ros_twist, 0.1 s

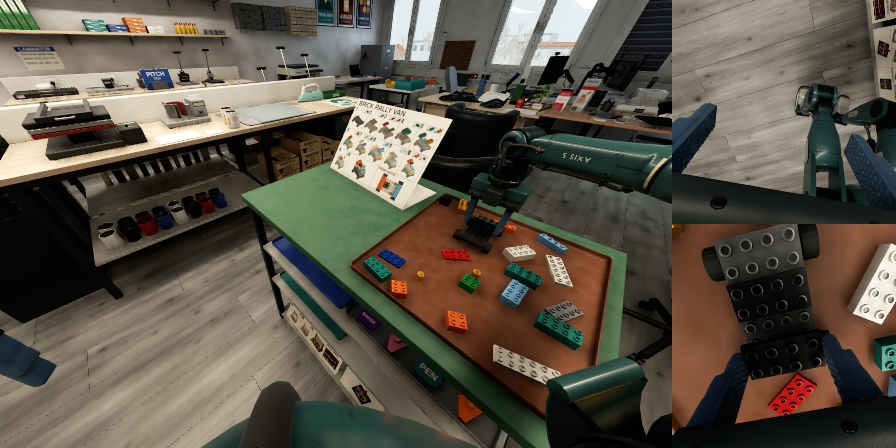R 487 -495 929, -1 0 -100, -86 -52 1, 63. L 272 331 1023, 1 0 -100, 1 -100 0, 110. Base. Head -13 38. Camera 114 -19 1296, 77 -17 -62, -22 -98 0

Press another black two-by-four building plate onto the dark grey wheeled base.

right_twist: {linear: {x: 0.012, y: -0.015, z: -0.003}, angular: {x: 0.00, y: 0.00, z: 0.00}}
right_gripper: {position: 0.053}
left_twist: {linear: {x: 0.000, y: 0.000, z: 0.000}, angular: {x: 0.00, y: 0.00, z: 0.00}}
left_gripper: {position: 0.110}
cmd_vel: {linear: {x: 0.000, y: 0.000}, angular: {z: 0.00}}
head: {pan: 0.00, tilt: 0.00}
